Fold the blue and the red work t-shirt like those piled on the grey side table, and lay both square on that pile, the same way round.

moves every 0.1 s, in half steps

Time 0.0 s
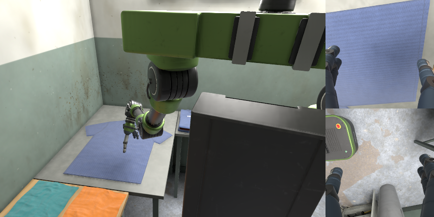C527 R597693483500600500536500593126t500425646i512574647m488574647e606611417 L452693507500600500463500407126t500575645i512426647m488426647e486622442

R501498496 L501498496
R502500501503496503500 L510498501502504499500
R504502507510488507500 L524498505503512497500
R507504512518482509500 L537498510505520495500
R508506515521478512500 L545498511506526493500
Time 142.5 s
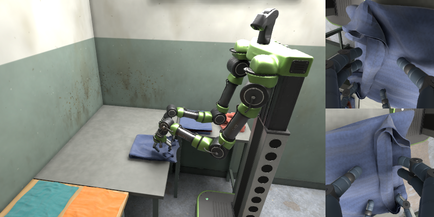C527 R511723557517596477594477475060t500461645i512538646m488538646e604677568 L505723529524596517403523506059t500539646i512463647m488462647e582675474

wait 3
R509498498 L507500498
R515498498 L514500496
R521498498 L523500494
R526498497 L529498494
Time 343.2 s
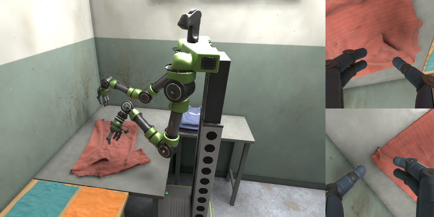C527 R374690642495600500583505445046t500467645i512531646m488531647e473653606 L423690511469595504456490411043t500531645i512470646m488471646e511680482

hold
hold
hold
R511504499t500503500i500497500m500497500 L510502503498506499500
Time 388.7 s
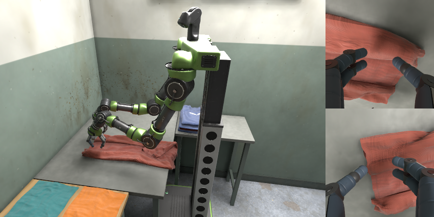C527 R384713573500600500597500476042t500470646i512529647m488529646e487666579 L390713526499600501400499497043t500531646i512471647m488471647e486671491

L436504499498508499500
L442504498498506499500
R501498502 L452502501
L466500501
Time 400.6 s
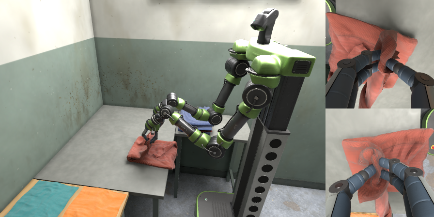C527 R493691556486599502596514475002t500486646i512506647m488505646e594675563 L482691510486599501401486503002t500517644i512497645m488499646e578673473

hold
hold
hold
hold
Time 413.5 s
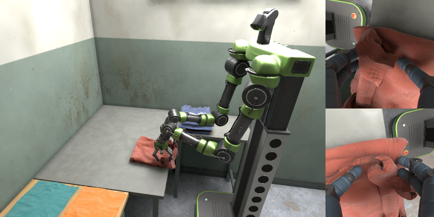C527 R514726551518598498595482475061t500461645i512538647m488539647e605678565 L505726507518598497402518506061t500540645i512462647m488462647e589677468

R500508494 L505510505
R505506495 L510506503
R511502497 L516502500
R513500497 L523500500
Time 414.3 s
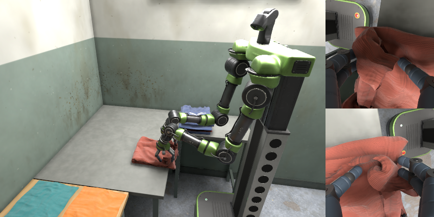C527 R516727550520598497595480476061t500461645i512538647m488539647e606678565 L509727508520598498402520506061t500540645i512462647m488462647e591678467

R509500498
hold
hold
Lt500498501
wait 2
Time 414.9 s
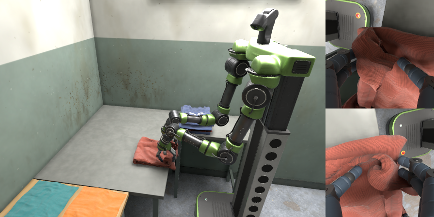C527 R517727550520598497595480476061t500461645i512538647m488539647e607678565 L511727508520598498402520506060t500539646i512462647m488462647e592678467

Lt500499500
hold
hold
hold
hold
Lt500500499
hold
hold
hold
Rt500501500
hold
hold
Lt500500501
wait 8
Rt500500501
hold
hold
hold
Lt500500499
hold
Rt500500499
hold
hold
hold
Lt500500501
hold
hold
Rt500501500
hold
hold
hold
hold
hold
hold
hold
R502496501 L501496498
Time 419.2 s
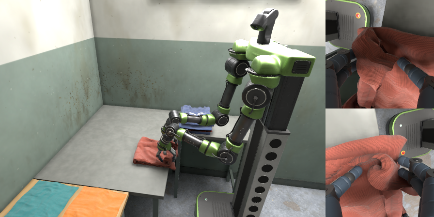C527 R517727550520598497595480476060t500461645i512538647m488539647e607678565 L511727508520598498402520506060t500539646i512462647m488462647e592678467

R501494502 L501492498
R502490507t500500501 L499488496
R504488509501500498500 L500486494
R504486514 L500486492499500498500
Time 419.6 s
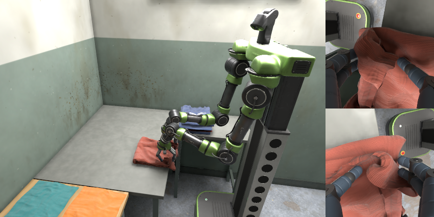C527 R517726551520598497595480476061t500461646i512538647m488539647e607678565 L510725507520598498402520506060t500539646i512462647m488462647e592678467

R506486516 L502486492
R505486518499500498500 L502486492
R508488517t500500499 L504488493499500498500
R509492511499500498500 L506492493
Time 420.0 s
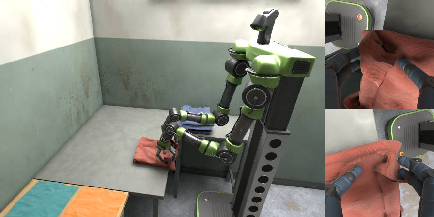C527 R518724553521598497595478476060t500461646i512538647m488539647e607678565 L511724506522598497403522506060t500539646i512462647m488462647e592678467

R512496503501500498500 L509494496501500498500
R515498498 L515496498501500498500
R516498494501500498500 L519498499
R519498491 L521498500
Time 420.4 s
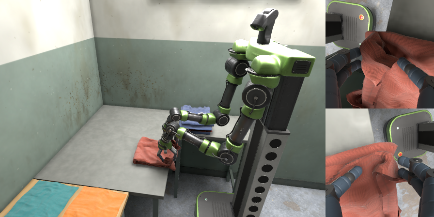C527 R520723553523597497594477476061t500461645i512538647m488539647e608678565 L513723506523597497403523506060t500539646i512462647m488462647e592678466

R522498489 L523500500
R526498489501500498500 L525498499501500498500
R530498490 L529500500
R532498490 L532498499
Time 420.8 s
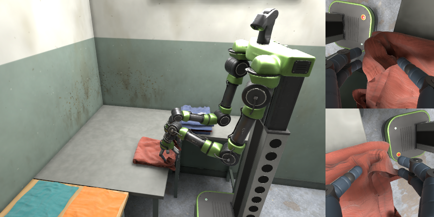C527 R524723552523597497594477476061t500461645i512538647m488539647e610679566 L516723505523597497403523506060t500539646i512462647m488462647e595678465

R534498491 L534498499
R536498489 L536498498498500499500
R538500490 L538500496
R540500491 L540500497
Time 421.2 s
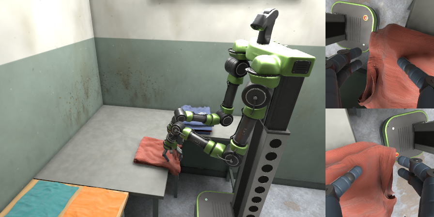C527 R529723550523597497594477476061t500461645i512538647m488539647e615679566 L522723505523597497403524506060t500539646i512462647m488462647e599679463

R540500492 L543500495
R541500493 L543500495
R543500494 L543500495
R544500492 L543500494
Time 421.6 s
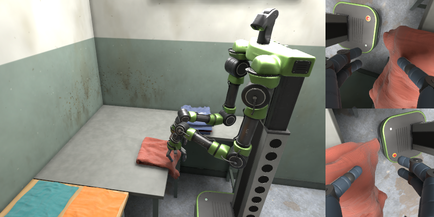C527 R535723549523597497594477476061t500461645i512538647m488539647e620679567 L528723504523597497403524506060t500539646i512462647m488462647e604679461

R543500494 L543500494
R543502494499500502500 L543502494501500502500
R543502494 L543502495
R541502493 L541502495
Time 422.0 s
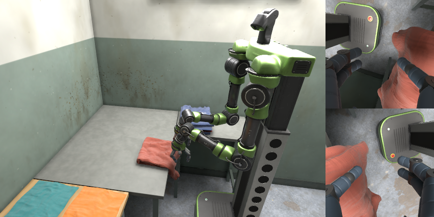C527 R542724548523597497594477476061t500461645i512538647m488539647e626679569 L534724503522597497403523506060t500539646i512462647m488462647e609679457

R541502495499500502500 L540502497
R537502496 L538502496499500502500
R537502496501500502500 L537502496
R532502497 L533502495499500502500
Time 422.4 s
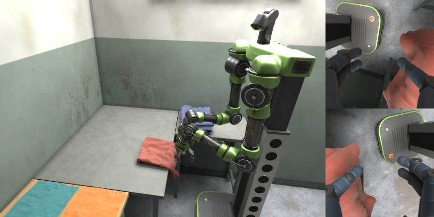C527 R547724547522598497595478476061t500461645i512538647m488539647e632679571 L540724503522598497403522506060t500539646i512462647m488462647e614679454

R530502496501500502500 L530502496501500502500
R526502497 L526502497
R524502496499500502500 L523500498
L517500499
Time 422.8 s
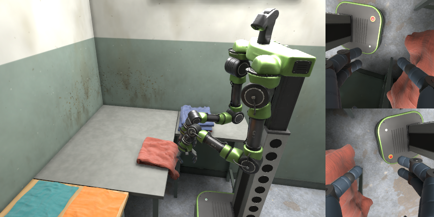C527 R551725547521598498595479475061t500461645i512538647m488539647e636678573 L544724502521598497402521506060t500539646i512462647m488462647e617679451

hold
L504500499
hold
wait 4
R502500501
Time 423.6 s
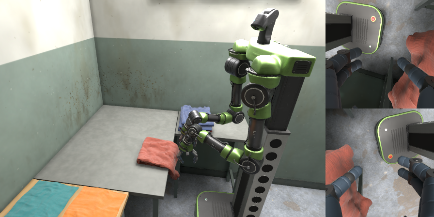C527 R552725547520598497595480475061t500461645i512538647m488539647e637678574 L545724502521598497402521506060t500539646i512462647m488462647e618678450

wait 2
R504498499501500504500t500491500i500509500m500508500 L504498499500500506500t500508500i500492500m500492500
R506496500501500511500t500483500i500517500m500516500 L506496500501500511500t500517500i500483500m500483500
R509494498501498517500t500476500i500524500m500524500 L509494498501502517500t500524500i500476500m500476500
R511492499502498521500t500474500i500522500m500527499 L511492499502502521500t500526500i500473500m500476500
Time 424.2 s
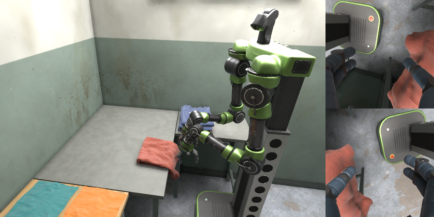C527 R552725547517599498596483475090t500446646i512553647m488553647e639677575 L545724502517599498402517506090t500554646i512447647m488447647e619678448

R511490499502498523500t500481500i500518500m500520499 L511490499504502524500t500519500i500480500m500480500
R511490499503498526500t500488500i500513500m500512499 L511490499503500526500t500512499i500488499m500487499
R511490499502496530500 L511490499504502528500
R511492499503496532500t500498500 L511492497503502532500
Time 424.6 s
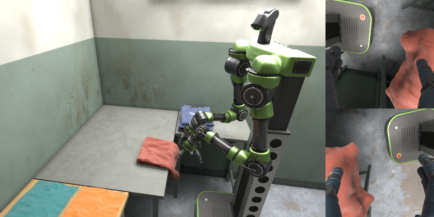C527 R553723546503600500597497477126t500425646i512573647m488574646e646675579 L546723502503600500400503507126t500574646i512427647m488427647e624676442

R513492499505496535500i500501500 L513492497505502535500t500501500
R513492499504498537500 L513492497504502537500
R513492499504498538500 L511492499504502538500
R511492499506496539500 L511492499505502541500
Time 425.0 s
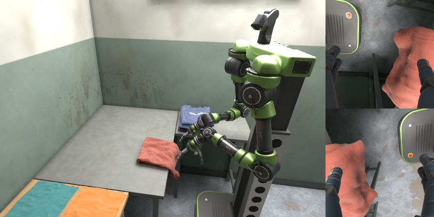C527 R554722546484599502596516478126t500425646i512574647m488574646e653672588 L547722502484599502402484507126t500575646i512427647m488427647e628673433

R509494498505496541500 L509494498505502541500
R509494498506496543500 L509494498505502543500
R509496498506496543500 L509496498504502545500
R507496498506496545500 L508496500506502545500
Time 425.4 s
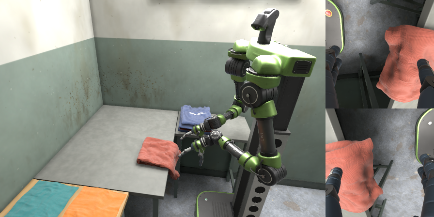C527 R555721546463593505591538481126t500425646i512574647m488574646e654668599 L548721501463593504408462508126t500575646i512427647m488427647e627670423

R507500498508496546500 L506498500505502547500
R504500499507496548500 L504500499505502547500
R502502499507496548500 L502502501505502547500
R500502500507496548500 L500502500505502547500
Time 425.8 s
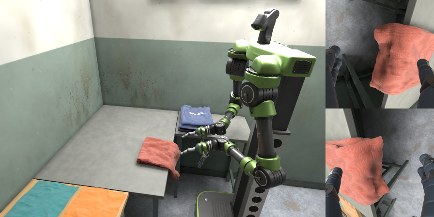C527 R556721546441580508579559485126t500425646i512574647m488574646e649666609 L548720501441580507420440507126t500575646i512427647m488427647e620668416

R498502499506496545500 L500502500504502545500
R498502499506498545500 L498504499504502545500
R496502499506498543500 L498504501504502545500
R496504499506498543500 L496506501505502543500
